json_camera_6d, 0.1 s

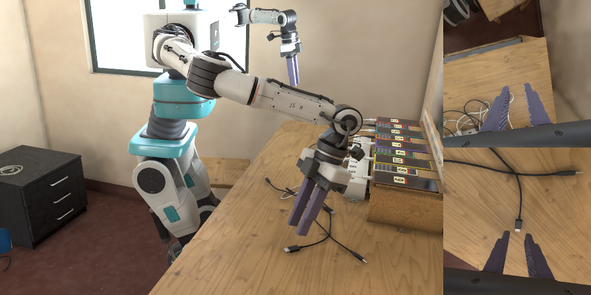R 174 177 874, -33 91 25, 32 36 -88, 30. L 306 -274 1608, 18 92 35, 45 -39 80, 30. Base. Camera 557, 0 -93 -37
{"right": {"position": [0.174, 0.177, 0.874], "rotation": [0.891, 0.207, 0.404, 0.315, 0.359, -0.879], "gripper": 0.030}, "left": {"position": [0.306, -0.274, 1.608], "rotation": [-0.874, -0.009, 0.485, 0.450, -0.390, 0.803], "gripper": 0.030}, "base": [0.000, 0.000, 0.000]}

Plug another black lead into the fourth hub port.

{"right": {"position": [0.174, 0.192, 0.880], "rotation": [0.888, 0.204, 0.411, 0.323, 0.358, -0.876], "gripper": 0.030}, "left": {"position": [0.306, -0.274, 1.608], "rotation": [-0.874, -0.009, 0.486, 0.450, -0.390, 0.803], "gripper": 0.030}, "base": [0.000, 0.000, 0.000]}
